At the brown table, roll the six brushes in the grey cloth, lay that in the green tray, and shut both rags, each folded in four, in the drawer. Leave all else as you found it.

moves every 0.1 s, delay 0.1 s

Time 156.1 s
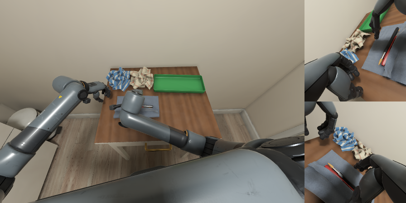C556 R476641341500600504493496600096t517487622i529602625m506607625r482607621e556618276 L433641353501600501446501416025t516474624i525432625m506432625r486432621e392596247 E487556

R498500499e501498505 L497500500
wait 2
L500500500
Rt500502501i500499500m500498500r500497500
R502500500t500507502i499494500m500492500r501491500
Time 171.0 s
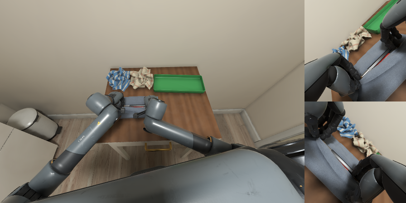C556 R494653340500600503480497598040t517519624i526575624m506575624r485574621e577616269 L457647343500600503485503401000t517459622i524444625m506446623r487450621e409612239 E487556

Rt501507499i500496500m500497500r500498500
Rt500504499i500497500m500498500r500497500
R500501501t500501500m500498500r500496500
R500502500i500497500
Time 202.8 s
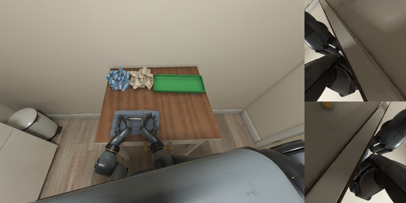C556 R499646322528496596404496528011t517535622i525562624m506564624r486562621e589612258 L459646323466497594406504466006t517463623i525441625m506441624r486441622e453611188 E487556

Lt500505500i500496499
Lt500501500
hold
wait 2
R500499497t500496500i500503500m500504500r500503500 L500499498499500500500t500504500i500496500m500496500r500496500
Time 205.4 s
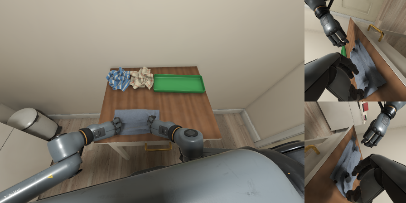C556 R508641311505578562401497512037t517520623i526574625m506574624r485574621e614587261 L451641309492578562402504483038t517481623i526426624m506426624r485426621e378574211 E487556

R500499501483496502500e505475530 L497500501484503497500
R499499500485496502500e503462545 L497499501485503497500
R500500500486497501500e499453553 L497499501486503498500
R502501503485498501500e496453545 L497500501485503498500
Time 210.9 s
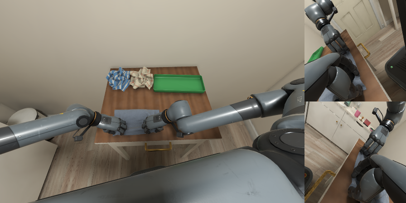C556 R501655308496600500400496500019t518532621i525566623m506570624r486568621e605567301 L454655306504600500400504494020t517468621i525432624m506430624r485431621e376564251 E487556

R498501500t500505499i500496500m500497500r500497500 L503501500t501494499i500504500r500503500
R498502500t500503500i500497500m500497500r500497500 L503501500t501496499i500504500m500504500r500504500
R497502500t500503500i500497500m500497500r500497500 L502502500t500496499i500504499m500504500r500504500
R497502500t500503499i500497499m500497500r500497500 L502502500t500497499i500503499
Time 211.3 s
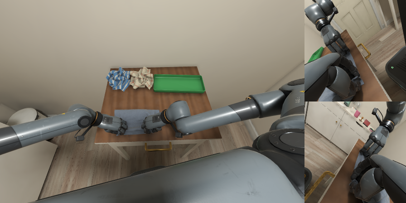C556 R499656308495600500400495500007t518540620i525560623m506565623r486564621e604568301 L456655307504600500400504494006t518459620i525438623m506435623r486435621e376565251 E487556

R497503500t500503499i500497499m500497500r500497500 L502502500t500497500i500503500m500503500r500503500
R497503500t500503499i500498500r500497500 L503502500
R497503500 L503502500t500497500i500502500m500502500r500502500
R498503500499500499500i500499500m500500501r500498500 L502503500t500496499i500502500m500502500r500503500
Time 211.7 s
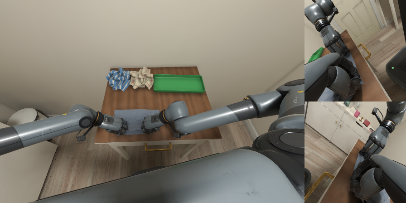C556 R498656309495600500400495500001t518541620i524557622m506560622r486560621e604569302 L457656307504600500400504494000t518457620i525442622m506439623r486439621e377565252 E487556

Rt500504499i500499500m500500501 Li500502500m500502500
Lt501495498r500502500
Ri500498500m500500501r500499500 Li500503499m500501500r500502500
Rt501504499 Lm500501500
Rt501505499m500500501r500499500
Ri500497500r500499500 L500502500
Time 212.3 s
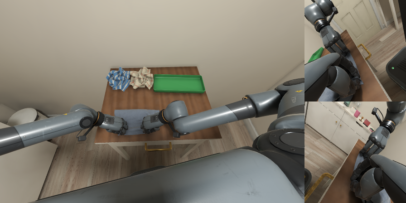C556 R497656309495600500400495500000t518542620i524557622m506559622r486558621e603569302 L458656307504600500400504494000t518457620i525442622m506442623r487443621e377566252 E487556

Rm500499501r500498500
R501503500t501506498
R501502500i500496499 L500500501499499500500
R501499500498500499500t501507498m500499500r500499500 L500498501498499500500
R501495500497500500500 L500494501497500500500
R500490500496500500500r500499500 L499489501496500500500
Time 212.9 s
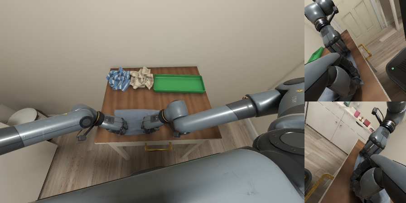C556 R498655308496600499400496500000t517542621i524557623m506558623r487556621e603568303 L458655307504600499400504493000t518457620i525442623m506442623r487443621e377566252 E487556

R500487501496500500500t501507498i500495498m500499500r500499500 L499487502495500499500
R500487501495500500500r500499500 L500488503495500499500
R500489503495501500500i500494498m500499500 L500489504495499500500
R499489505494502500500r500499500 L500489506494498500500
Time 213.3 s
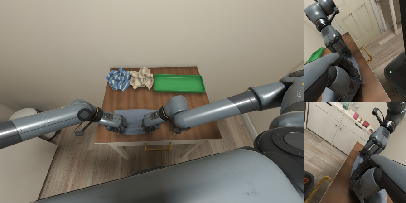C556 R498651308496600493400496501000t518543621i524557623m506557623r487555621e602563305 L457651307505600493400505493000t518457620i525442623m506442623r487443621e377564254 E487556

R500489507494502500500 L500489507494498499500
R500489508494502500500t501507497 L500489508494498499500
R500490508494502500500m500498499 L500490509494498499500
R500491509493502500500 L500491509494498499500
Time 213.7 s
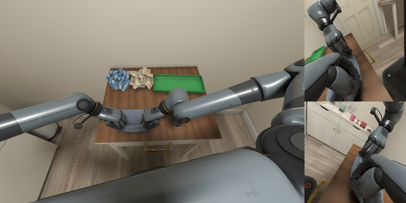C556 R498646311495599484400496504000t518543621i524557624m506557623r487554621e601556308 L457645310506598484401504490000t518457620i525442623m506442623r487443621e378563256 E487556

R500492510493502500500m500499500 L499492510493498499500
R499492510494502500500m500499500e494485507 L499493510493497499500
R499493511493504501500e493490506 L500494511492496499500
R500494511491505501500 L499494512492495498500
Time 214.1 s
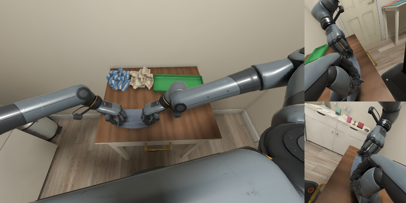C556 R498642315494597475400496508000t517543621i524557624m506556623r487554621e598549311 L457642314508596474401505486000t518457620i525442623m506442623r487443621e379563260 E487556

R501495512490505501500 L499495512492495498500
R500496513490505502500 L499497513491495498500
R500497513491505502500 L499497513491495498500
R501497513491506501500 L499497513491495498500
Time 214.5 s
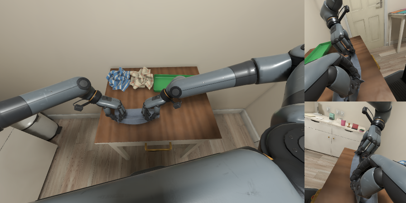C556 R497640320490592462401495516000t517543621i524557623m506556623r487554621e597550312 L457640319513592463403505478000t518457620i525442623m506442623r487443621e382565265 E487556

R500497513490506502500 L499498513491495498500
R500498513490505502500 L499499513491494497500
R500499513490505503500 L499500513491494497500
R500500514490506503500 L499501513490494497500t501495499
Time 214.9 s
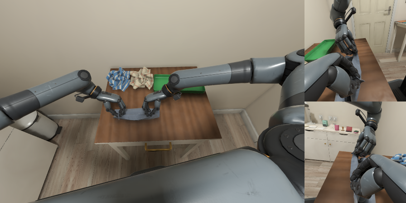C556 R497638325484585450403496525000t517543621i524557623m506556623r487554621e597554312 L457638324520585451405505469000t518456620i525442623m506442623r487443621e386568269 E487556

R501501514490507504500 L498501514490494496500e511506512
R501502514490507504500 L498502513490494495500i500504499m500501500e512507512
R501503514489506504500 L499503513490493495500t501495498r500501500e512509510
R501503513489506504500 L499503513490493495500i500505499
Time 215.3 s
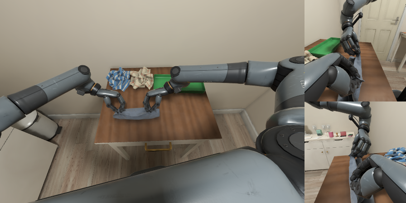C556 R497638331474576440406495535000t517543621i524557623m506556623r487554621e596560311 L456638330530575441409505460000t518456620i525441623m506442623r487443621e391571274 E487556

R501503511491506504500 L498503511491495496500t501494498m500501500
R501502508493505503500 L499503508493496497500i500506499
R501502505495503502500 L499502505496497498500r500501500
R500501504497502501500e499508498 L499501503497498499500m500502500
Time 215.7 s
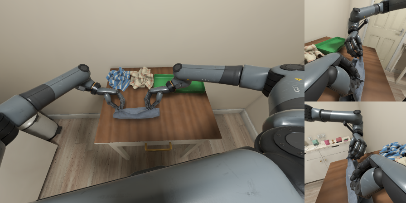C556 R497639336465565433410496543000t517543621i524557623m506556623r487554621e595565311 L456639335539565435413505452000t517456621i525441624m506443623r487444621e396575278 E487556

Re501507497 Lt501493498i500506498r500501500
Lr500501500
Lt501492497i499507498m500502499r500501500
Lr500501500
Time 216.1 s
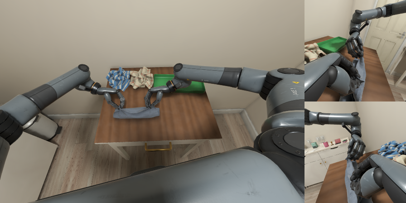C556 R497639337463563431411496545000t517543621i524557623m506556623r487554621e595568310 L456639336541563434413504450000t517456621i525441624m506443624r487445621e397575279 E487556

Lr500501500
R500500501500499501500 L500500501501499498500
R500500502501498503500 L499501502501499497500
R501501504501497506500 L498502503501498494500
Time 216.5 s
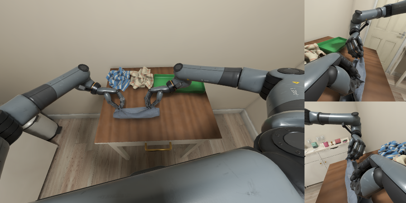C556 R497639337463563431410496544000t517543621i524557623m506556623r487554621e594568310 L456639336542563434414505450000t517456621i525441624m506443623r487446621e397576279 E487556

R501501505501495509500e494521495 L498502505502497492500
R501501506501494510500e492527493 L498503506503496491500
R501502506501494510500e489527494 L497503506503496490500
R501502507501495510500e486522497 L497503506503496490500
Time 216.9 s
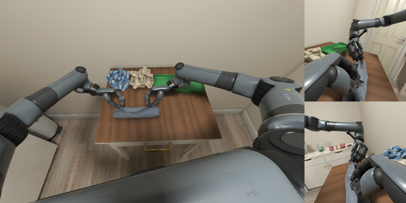C556 R497640339461559430409484538000t517543621i524557623m506556623r487554621e592576309 L456640338551559438417516446000t517456621i525441624m506443623r487446621e399579278 E487556

R501503507501495510500 L498503506503496490500
R501503507501496509500 L497504506503497492500
R501503507501498507500 L498504506503497494500e510511501
R501503507501499506500e489512498 L499504506503497495500e510510501
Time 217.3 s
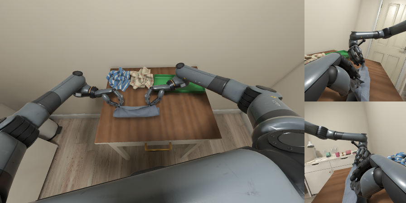C556 R498641342458555428410470531000t517543621i524557623m506556623r487554621e586584308 L455642341563554444423530443000t517456621i525441624m506443623r487446621e403584279 E487556

R502504506500500505500e490513497 L498504505502497495500
R501503505500500505500e490510499 L498503504502497496500
R501503504500500504500 L499503504502498497500
R500502503501500503500 L499502503501499497500
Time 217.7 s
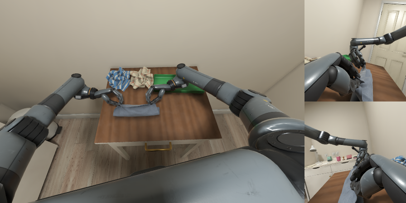C556 R498642345454551428412462530000t517543621i524557623m506556623r487554621e581589307 L454643344569551449429538441000t517456621i525441624m506443623r487446621e407587280 E487556

R500501502
hold
R500500500 L500500500
R500500500
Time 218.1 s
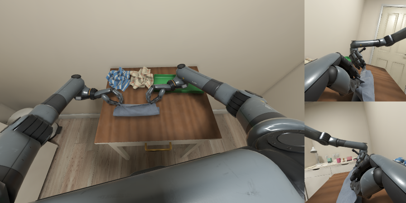C556 R498642346452551428413460529000t517543621i524557623m506556623r487554621e579590308 L454643345571550450430540441000t517456621i525441624m506443623r487446621e410587281 E487556

hold
L500500500500499500500m500502499
Rt501503499i500497499m500501500r500502500 Lt501497499i500504498m500500499r500498500
Rt500492501i500504500m500507501r499509500 L500500499t500508502i500497500m500494501r499491500
